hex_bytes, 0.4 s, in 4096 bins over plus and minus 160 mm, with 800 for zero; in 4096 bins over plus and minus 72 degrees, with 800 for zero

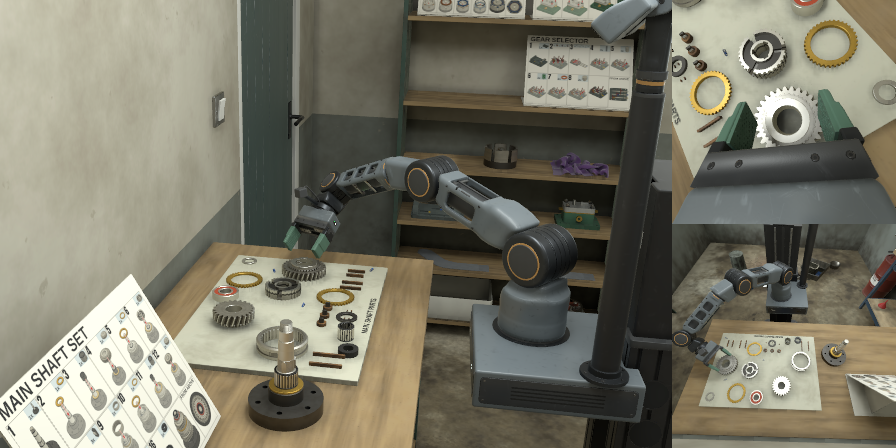R -65 710 1813, -44 62 -65, -83 0 56, 76. Base. Camera 793, 1 34 94, 100 -2 0

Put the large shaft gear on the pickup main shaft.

7387F18C1800800800301800800800
